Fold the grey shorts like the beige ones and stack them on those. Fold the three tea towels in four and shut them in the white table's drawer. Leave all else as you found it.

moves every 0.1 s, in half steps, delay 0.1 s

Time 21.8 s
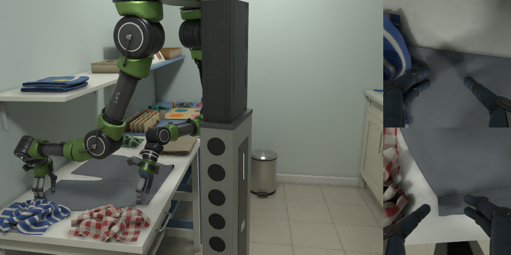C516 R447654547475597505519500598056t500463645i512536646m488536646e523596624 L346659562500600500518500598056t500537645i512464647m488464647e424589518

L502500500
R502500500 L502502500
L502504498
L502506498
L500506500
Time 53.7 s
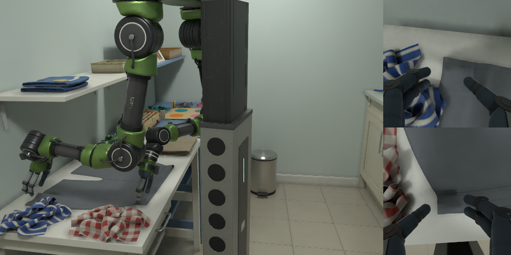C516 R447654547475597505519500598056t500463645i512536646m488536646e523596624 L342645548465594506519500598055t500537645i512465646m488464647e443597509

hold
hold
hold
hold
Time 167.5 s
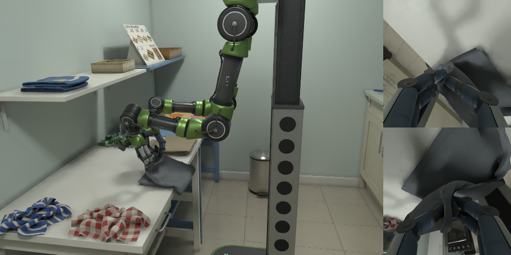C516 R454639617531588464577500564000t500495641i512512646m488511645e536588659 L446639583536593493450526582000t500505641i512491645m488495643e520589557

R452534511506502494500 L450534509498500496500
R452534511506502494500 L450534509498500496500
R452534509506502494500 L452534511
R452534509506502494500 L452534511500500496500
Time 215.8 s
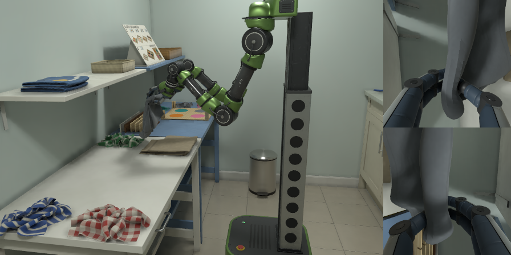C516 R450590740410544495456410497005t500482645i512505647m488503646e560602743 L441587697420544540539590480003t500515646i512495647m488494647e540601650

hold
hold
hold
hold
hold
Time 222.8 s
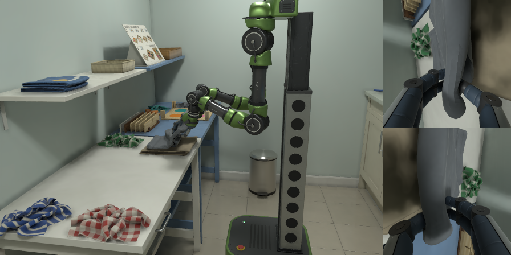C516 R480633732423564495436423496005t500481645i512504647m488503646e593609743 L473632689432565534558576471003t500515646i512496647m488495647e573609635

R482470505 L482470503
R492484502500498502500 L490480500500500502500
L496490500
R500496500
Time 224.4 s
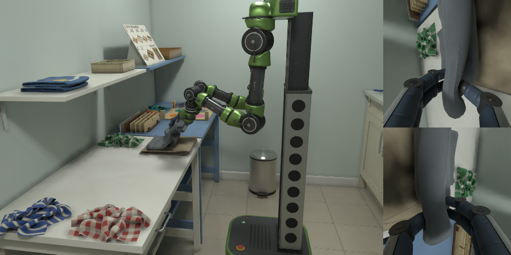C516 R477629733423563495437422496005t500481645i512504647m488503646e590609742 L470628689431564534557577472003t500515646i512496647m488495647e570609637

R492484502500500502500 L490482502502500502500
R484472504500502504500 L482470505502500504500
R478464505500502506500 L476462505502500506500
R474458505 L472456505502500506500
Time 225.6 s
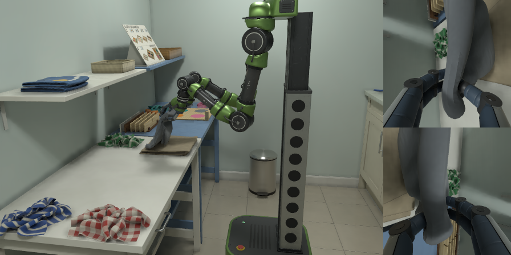C516 R464611735417556495444417497005t500482645i512504647m488503646e576607742 L457609692426556537550583475003t500515646i512495647m488495647e556607643

R472458507500500506500 L470456505502500506500
R468460507500500506500 L466458507504500506500
R466464507500500506500 L464462507504500506500
R464466507498500506500 L460464509502500506500
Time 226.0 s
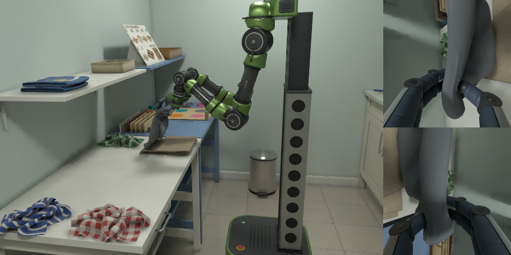C516 R459605737416554495446416497005t500482645i512504647m488503646e570605742 L451603693424553538548585477003t500515646i512495647m488495647e550605646

R462466507498500506500 L460466507502500506500
R462466509500500506500 L460464507502500506500
R462464509500500508500 L460464507502500506500
R464466509 L460464507502500506500
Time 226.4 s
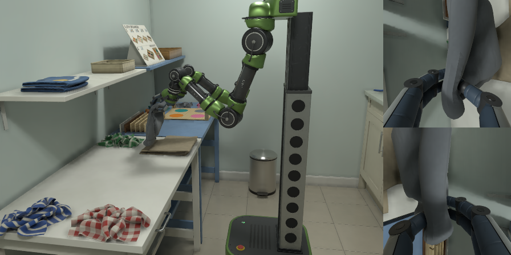C516 R452599738414551495449414497005t500482645i512504647m488503646e563603742 L444597695423551539545586478003t500515646i512495647m488495647e544603648

R462466507500500506500 L460468507502500506500
R458478509500500506500 L458478509
R456492509 L456492509502500504500
R454504509500500504500 L454504509
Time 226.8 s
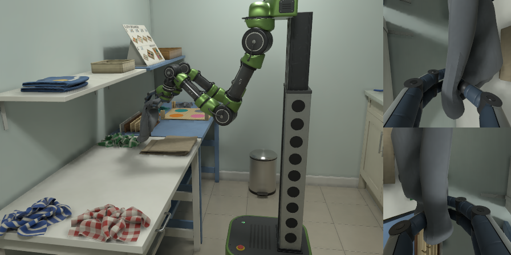C516 R444596740413548495452412497005t500482645i512504647m488503646e557601742 L436593697422548539543588479003t500515646i512495647m488495647e537600650

R458512509 L458512509502500504500
R470524507 L470524505500500502500
R486538504500500500500 L484538502500500500500
R500546500500500498500 L500546500498500498500
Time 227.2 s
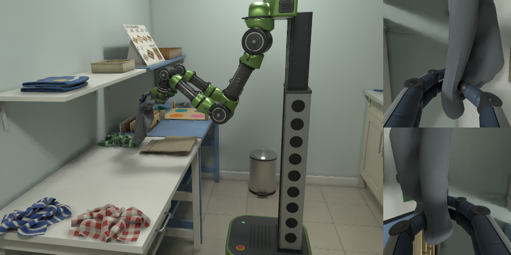C516 R438600741412548495452412497005t500482645i512504647m488503646e555599743 L430597698421547540542588479003t500515646i512495647m488495647e535599651

R510550498 L510550498
R516550498500500498500 L516550498498500498500
R518550495500500498500 L518550495
R522548495500500496500 L520548495498500496500
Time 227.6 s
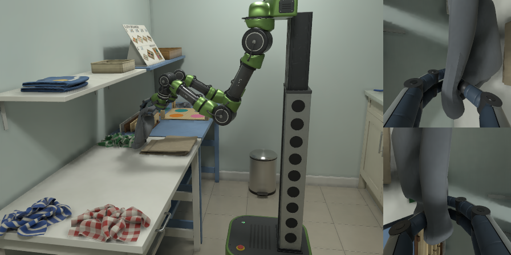C516 R440608741413549495451413497005t500482645i512504647m488503646e559601743 L431606698422549539543587478003t500515646i512495647m488495647e539601649

R526548495 L524548493
R528544495502500496500 L528544493498500496500
R530544493 L532544493
R532540493502500496500 L536540493
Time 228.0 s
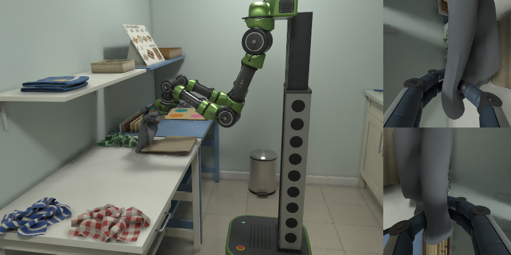C516 R444617740414551495449414497005t500482645i512504647m488503646e564603743 L435614697423551539545586477003t500515646i512495647m488495647e544603647

R534538493 L538538493498500498500
R536534493500500498500 L540536493498500496500
R538534493500500496500 L540534493
R540528493 L544532491498500496500
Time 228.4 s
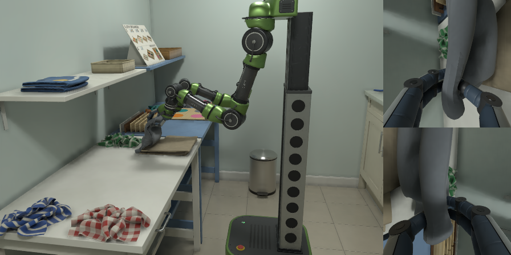C516 R449623739415553495448415497005t500482645i512504647m488503646e570605742 L442621695424553538547585476003t500515646i512495647m488495647e550605645

R542524491500500496500 L546526491498500496500
R546520491500500496500 L550524489
R548520491500500496500 L550522489498500496500
R548520491500500494500 L550522489498500496500
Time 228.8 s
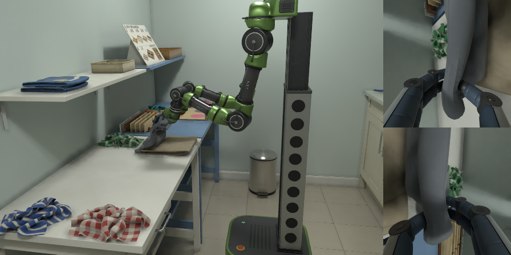C516 R457627737416555495445416497005t500482645i512504647m488503646e577607742 L449625694425554538549584476003t500515646i512495647m488495647e557607642

R546520491 L550522491498500494500
R546520491502500494500 L550522491498500494500
R548520491502500494500 L550524491498500494500
R548522491500500494500 L550524491498500494500
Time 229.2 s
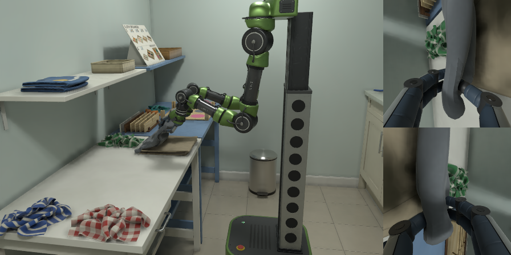C516 R464631736418557496443418497005t500482645i512504647m488503646e583608742 L458630692427557537551582475003t500515646i512495647m488495647e564608640

R548522491500500494500 L548524491498500494500
R546522491500500494500 L548524491496500494500
R546524491502500492500 L546526491496500494500
R544524491 L548528491496500494500
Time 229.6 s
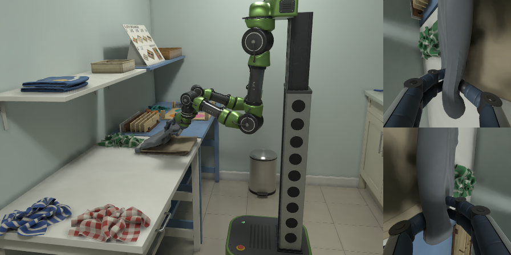C516 R472635734420560496440420497005t500482645i512504647m488503646e589609742 L465634691429560536554580473003t500515646i512495647m488495647e570609637

R546528491500498492500 L546528489498500494500
R544528491500498494500 L546530489498500494500
R544528491500500492500 L546530491498500494500
R542528491500500494500 L544532491496500494500
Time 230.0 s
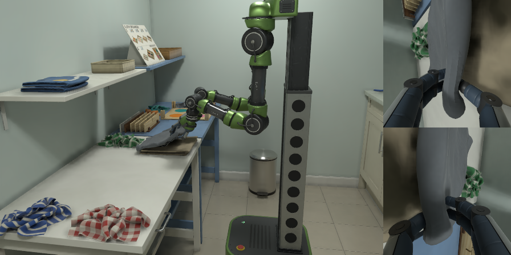C516 R479640733423563495437423496005t500482645i512504647m488503646e595609743 L473640689431563535557577472003t500515646i512495647m488495647e575609634

R542530491502500492500 L542532491496500494500
R540532491 L540534491496500494500
R538534493502500492500 L538536491498500494500
R532530495500500494500 L532532493498500494500
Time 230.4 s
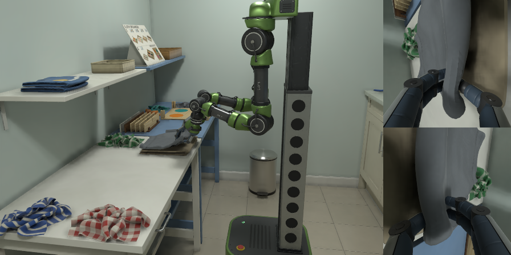C516 R486646731425566496434425496005t500482645i512504647m488503646e600609743 L479646688433566533559575471003t500515646i512495647m488495647e580608631

R524524495500500494500 L524526495
L516516498
R508506498
hold
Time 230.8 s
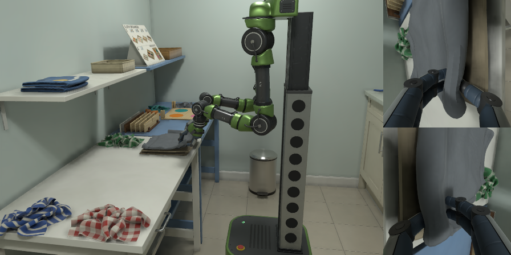C516 R489649731427568496432427496005t500481645i512504647m488503645e602609744 L482649687434568533561574470003t500515646i512495647m488495647e582608630

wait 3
R500498500 L500498500
R498498500t500523490i500484491m500487493 L498498500t500476488i500518490m500516491
R496498500t500512496i500498497m500501498 L496496502t500489495i500503496m500502497
R496496500t500504500i500509500m500510501 L496496502t500496499i500494499m500494500
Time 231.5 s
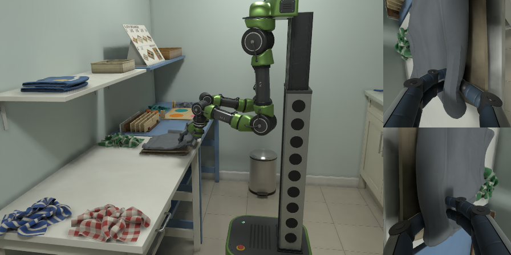C516 R488649731427568496432427496006t500482645i512505647m488504645e602609744 L482649687434568533561574470004t500515646i512494647m488494646e582608630

R494496500t500497500i500515500m500517501 L496496502t500506500i500485500m500486500
R494496500t500499500i500511500m500512501 L496496502t500502500i500490500m500491500
R494496498t500492500i500515499m500515500 L496496502t500511500i500485500m500485500
R496496498t500495500i500506500m500505500 L496496502t500504500i500495500m500495500
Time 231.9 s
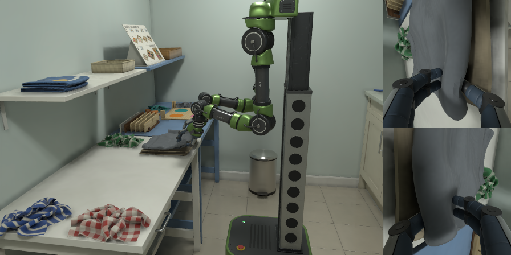C516 R487649731427568496432427496023t500480645i512520646m488520646e601609744 L481649688434568533561574470021t500519645i512481646m488481647e581608631

R496496498t500490500i500507500m500507500 L496496502t500508500i500492500m500492500
R496496500t500492499 L496496502t500504500i500497500m500497500
R496494500t500493500i500505500m500506500 L496494504t500507500i500494500m500494500
R496494500i500504500m500505500 L496492504t500503500i500497500m500497500
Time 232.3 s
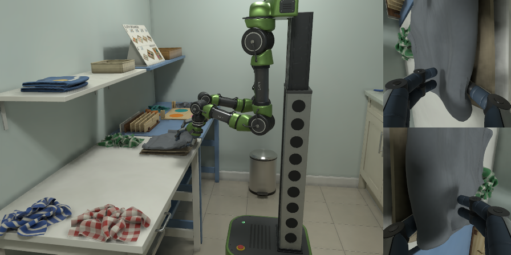C516 R486648730427568496432427496039t500471645i512526646m488526646e600609743 L480648688434568533561573470036t500527646i512474647m488474647e580609631

R496492500t500494500i500506500m500506500 L496492504t500506500i500494500m500494500
R494492500t500493500i500505500m500505500 L496492502t500503500i500496500m500496500
R494492498t500492500i500506500m500505500 L496492502t500506500i500493500m500493500
R498494498t500493500 L498492502
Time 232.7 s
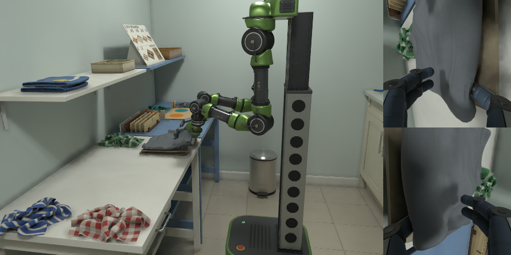C516 R485647730427568496432427496051t500464645i512532646m488533646e598609743 L479647689434568533561573470047t500533646i512469647m488469647e579609632

R506496498 L506494500
R516498496 L516496498
R528498495t500497501 L528498493
R538498493t500498501 L536498493
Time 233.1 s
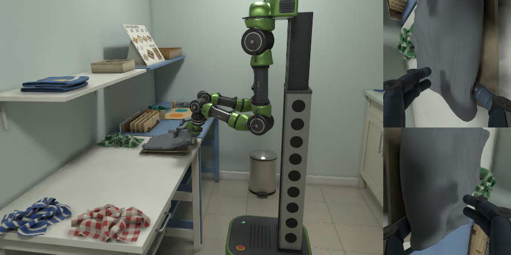C516 R487646730427568496432427496056t500462645i512535646m488534646e600609743 L481646689434568533561573470053t500536646i512465647m488465647e580608631

R544498491 L542498491
R546500491t500500501 L546500491
R548500491 L550500491
R550500491t500502500 L552500490
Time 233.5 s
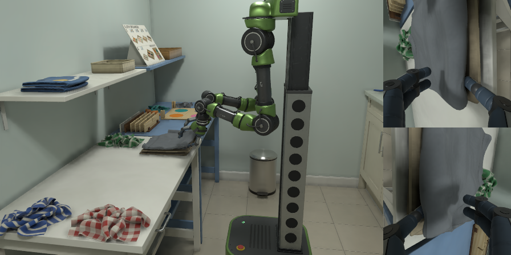C516 R494646728427568496432427496057t500461646i512535646m488534646e607608745 L488646687434568533561574470053t500536646i512465647m488465647e586608627

R554498488t500503499 L554498488
R558498488 L556498488
R560498488 L560498486
R556500488 L558500488
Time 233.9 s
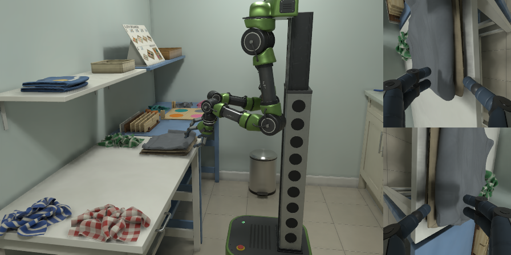C516 R503646727427568496432427496054t500464645i512535646m488534646e615607747 L497646685434568533561574470053t500536646i512465647m488465647e592606621

R540500491 L540500491
L520500495
hold
hold
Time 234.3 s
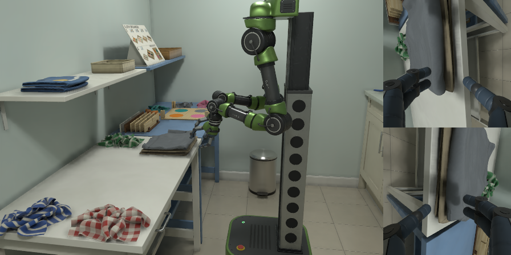C516 R508646726427568496432427496054t500464645i512535646m488534646e619605749 L502646684434568533561574470053t500536646i512465647m488465647e595605617

hold
hold
R496472504498506502500t500504500i500496500m500497500 L496472500502494500500t500496500i500504500m500504500
R490448506494514504500t500506499m500495499 L490448500506486502500t500493498i500505499m500505499
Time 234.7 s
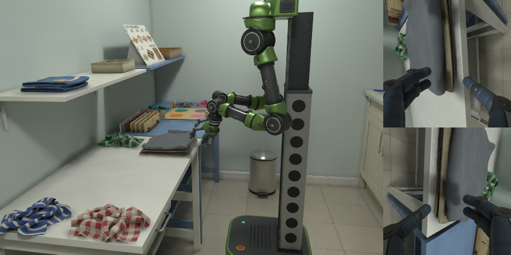C516 R508646726427568496432427497053t500464645i512534646m488534646e619606749 L502646684434568533561574471052t500535646i512466647m488466647e595605618

R482434513490524506500t500503500i500497500m500497500 L478434499510476502500t500497500i500503500m500503500
R476440517486532506500t500507499i500494499m500494499 L472438497514468502500t500493498i500506499m500506499
R475448521484536508500t500515496i500488497m500488498 L466448497516464502500t500501501i500500501m500500501
R475454521482538509500t500499501i500500501m500501501 L468454495518462501500
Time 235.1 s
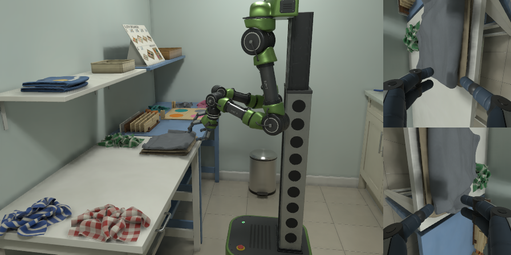C516 R504635728425566504435425513036t500474644i512527645m488527645e616606748 L498635684429565526564576486041t500529644i512471646m488471646e592606620

R477460523482538509500i500504501 L468460495520462501500
R479464523482538509500 L470464493520462501500i500499500m500499500
R481468523482538507500m500503500 L472466493520462501500
R481470523482538507500 L474468493520462501500
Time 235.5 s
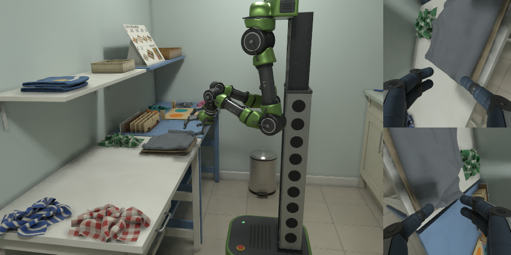C516 R500629732424563514444425534045t500469646i512530646m488531647e614607746 L492629682423562517564576510045t500531646i512469647m488469647e590607623

R483472523482538507500 L476472493520462499500
R485476522480538507500 L476476493520462499500
R485478520480538505500 L478478493520462497500
R487480520480538505500 L480480493520464497500
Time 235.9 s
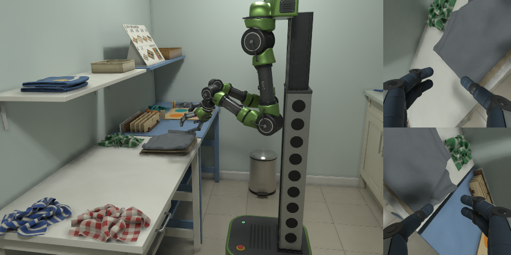C516 R497625736426563524456428554046t500468646i512531646m488531646e610608745 L488624681421561506560573532046t500532646i512469647m488469647e587607625

R487482520480538505500 L480482493522464497500
R489486520478536505500 L482484493522464497500
R491486518478536505500 L484486492522464495500
R491488518478536505500 L486488492522464495500
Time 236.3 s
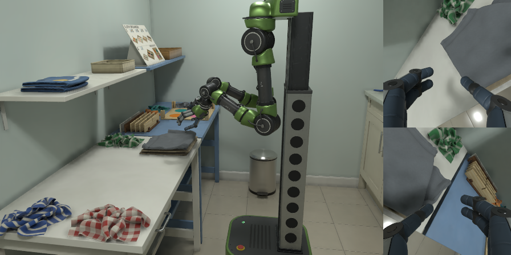C516 R495622740431565532472435571046t500468646i512531646m488531646e608608744 L484622679422563497552567553046t500532646i512469647m488469647e585608627

R492488516478536505500 L486490494524464495500
R492490516476536505500 L486490496524464495500
R494492514476534503500 L488492496524466493500
R494494516476534503500 L490492496524466493500
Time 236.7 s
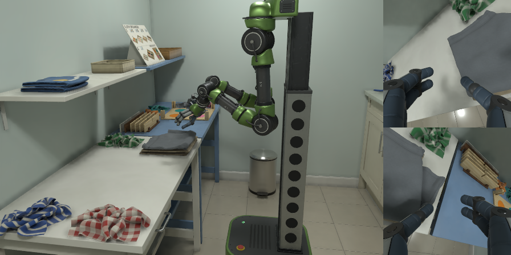C516 R493621743437568537490445583046t500468646i512531646m488531646e605608744 L481620678426566490541556572046t500532646i512469647m488469647e582608629

R494494514476534503500 L492494498524466493500
R496494512474534503500 L492494498526466493500
R496494510474534503500 L492496500526466493500
R496496508474534503500 L492496500526468491500
